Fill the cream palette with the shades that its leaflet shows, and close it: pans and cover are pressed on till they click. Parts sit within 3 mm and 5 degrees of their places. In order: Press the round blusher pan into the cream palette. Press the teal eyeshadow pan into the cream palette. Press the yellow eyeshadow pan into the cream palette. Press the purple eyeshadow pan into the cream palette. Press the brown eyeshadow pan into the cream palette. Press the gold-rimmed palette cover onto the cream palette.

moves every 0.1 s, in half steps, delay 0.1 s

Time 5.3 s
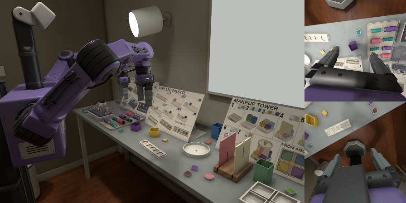C516 R485565465500600500538500407094e459511385 L447582563500600500462500593094e364519566

hold
R500496500 L500496500
R500486500e500486500 L500486500e500486500
R500472500e500472500 L500472500e500472500
R500454500e500456500 L500454500e500456500
R498438499e497444501 L498440499e499444497
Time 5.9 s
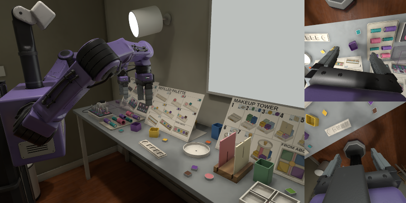C516 R485563465500600500538500407094e459508385 L448580563500600500462500593094e364516566

R498430499e497440501 L498432499e499438497
R500432500e497438501 L500432500e499438497
R500438500e500440500 L500436500e500440500
R500440500e500440500 L500440500e500440500
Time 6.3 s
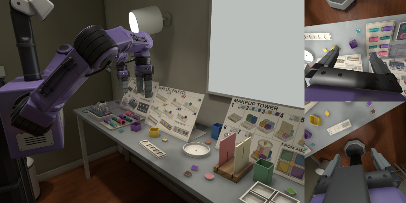C516 R485554465500600500538500407094e458501385 L447571563500600500462500593094e364509566

R500442500e500440500 L500442500e500440500
R500440500e500440500 L500442500e500440500
R500442500e500440500 L500440500e500440500
R500440500e500440500 L500440500e500440500
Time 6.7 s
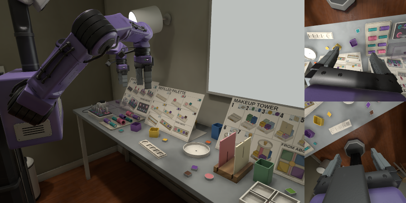C516 R485544465500600500538500407094e458489386 L447561563500600500462500593094e364498566

R500440500e500440500 L500440500e500440500
R500440500e500440500 L500440500e500440500
R500440500e500440500 L500440500e500440500
R500446500e501442498 L500444500e499442502
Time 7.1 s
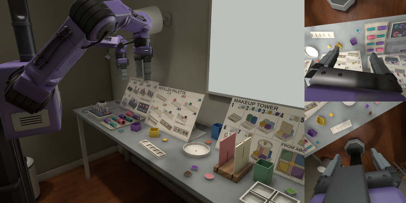C516 R485534465500600500538500407094e458480386 L447552563500600500462500593094e364489566

R500454500e504446498 L500454500e501446503
R500470500e504462498 L498470499
hold
hold
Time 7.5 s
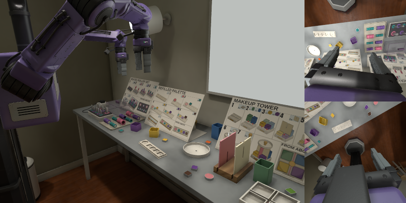C516 R485528465500600500538500407094e459474385 L447545563500600500462500593094e364482566

hold
hold
L500498500
B505500503
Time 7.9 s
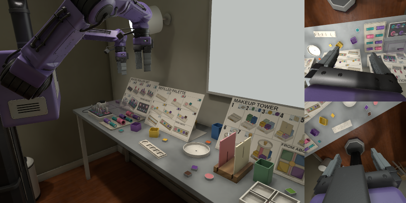C516 R485528466500600500538500407094e459473385 L447545563500600500462500593094e364482566

B518500510
R503500499 B534501517
B542501521
B538501519
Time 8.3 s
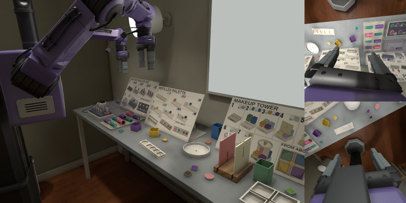C516 R493527474500600501541500409094e471473394 L452544570501600500458500591094e369482571

B525500512
hold
hold
B500500501
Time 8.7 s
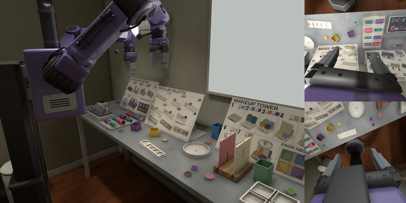C516 R501528481499600500543500410094e478473398 L458545576499600499457500590094e371482573

B502500502
B504500503
B506500503
B507500504
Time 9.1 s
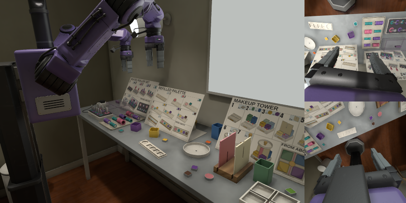C516 R500527481500600500544500410094e480473400 L456545576500600500456500590094e373482574

B508500504
B508500504
L492494494 B508500504
B509500505
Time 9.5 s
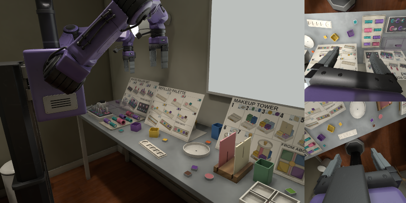C516 R502527484500600500545500411094e483473402 L457544578500600500455500589094e374482575

B510500506
B511500506
B511500506
B511500506
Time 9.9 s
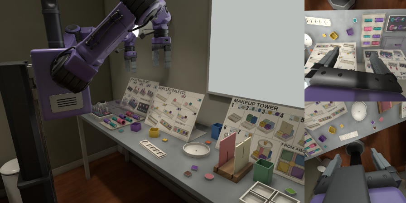C516 R506528488500600500546500411094e488473406 L460545582500600500454500589094e376482577

B511500506
B511500506
B511500506
B511500506
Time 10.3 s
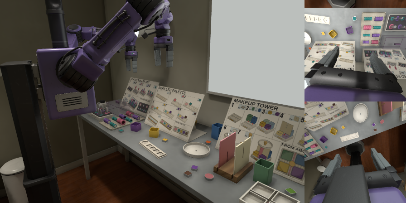C516 R509527491500600500548500412094e491473409 L461544584500600500452500588094e377482578

B511500505
B511500505
B511500505
B510500505
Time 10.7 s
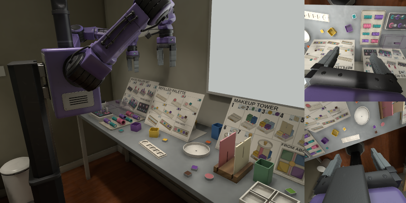C516 R513527496500600500549500413094e497473413 L463544588500600500451500587094e380482581

B509500505
B508500504
B507500504
B506500503
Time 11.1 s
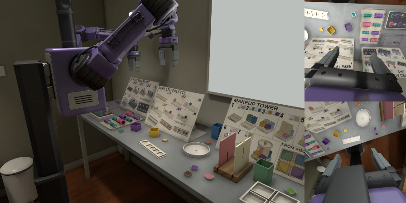C516 R515527499500600500550500413094e500473416 L465545590500600500450500586094e381482582

B505500503
B504500502
B503500502
B503500501
